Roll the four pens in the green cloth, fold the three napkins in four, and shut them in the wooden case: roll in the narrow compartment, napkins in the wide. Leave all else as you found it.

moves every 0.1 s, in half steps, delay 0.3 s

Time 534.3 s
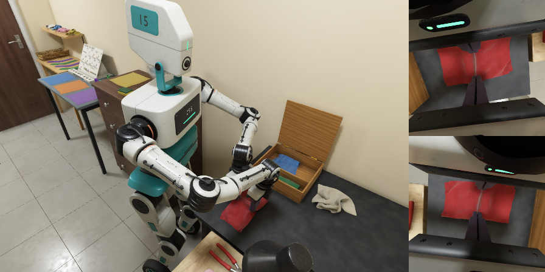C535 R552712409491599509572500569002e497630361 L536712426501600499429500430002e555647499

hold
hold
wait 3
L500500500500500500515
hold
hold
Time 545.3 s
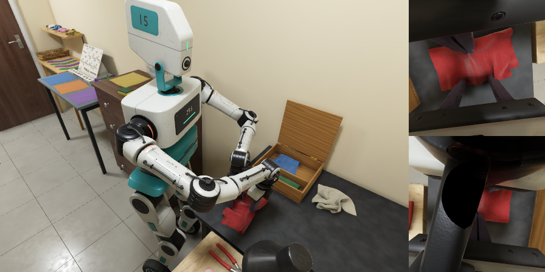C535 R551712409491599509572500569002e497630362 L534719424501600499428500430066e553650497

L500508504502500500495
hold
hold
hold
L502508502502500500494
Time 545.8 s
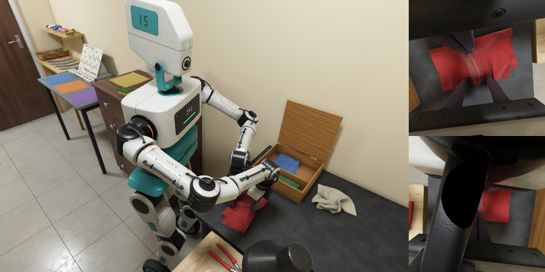C535 R551712409491599509572500569002e497630362 L534719424502600499428500430056e553650498

hold
hold
L502508504
L502508504500498500495
hold
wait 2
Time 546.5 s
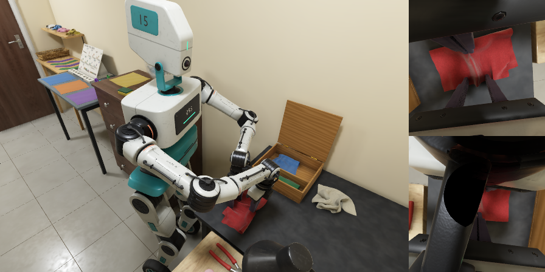C535 R551712409491599509572500569002e497630362 L534719424501600499428500430050e553650497

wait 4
L502506502
L502506502502500500490
L500504502500500500490
L500504502500500500490
hold
hold
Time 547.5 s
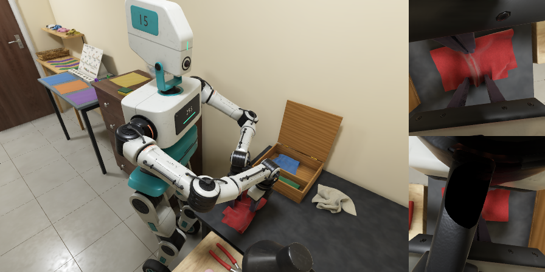C535 R551712409491599509572500569002e497630362 L534719424501600499429500430045e553650498

L500506502500500500503
L500506502500500500494
hold
hold
hold
L502504502502500500490
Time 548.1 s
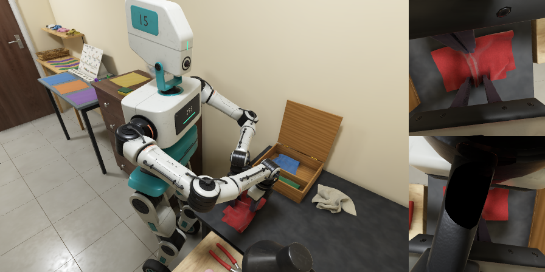C535 R552712409491599509572500569002e497630362 L534719425501600499429500430036e553650498

L502504502502500500490
L500506500500500500503
hold
hold
L500504502500500500490
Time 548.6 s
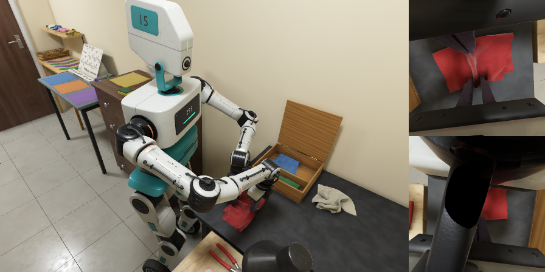C535 R551712409491599509572500569002e497630362 L534719425501600499429501430020e553650498

L500504502500500500490
L502506500500500500490
hold
hold
L500504502500500500495
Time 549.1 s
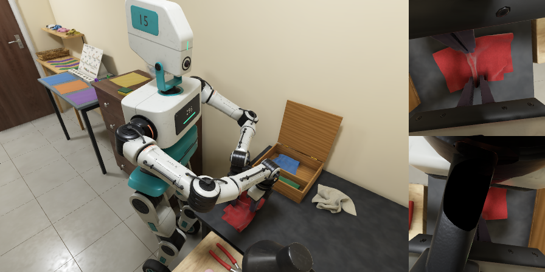C535 R552712409491599509572500569002e497630362 L534719425501600499429500430013e553650498

hold
hold
hold
L500506500502500500495
hold
hold
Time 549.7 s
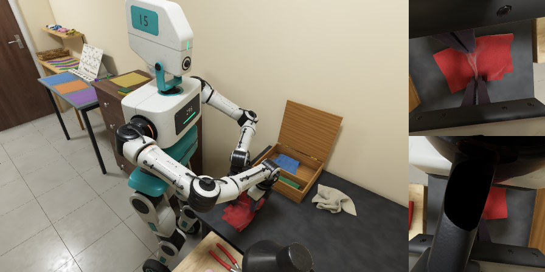C535 R552712409491599509572500569002e497630362 L534719425501600499428500430006e553650498

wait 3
R500500498500498500500 L502502500498498500500
R500498498500496500500 L502496502
R500494498500496498500 L502490502498496500500
R500490500500496498500 L502484500500494500500
R500486500500494498500 L500476500500494500500
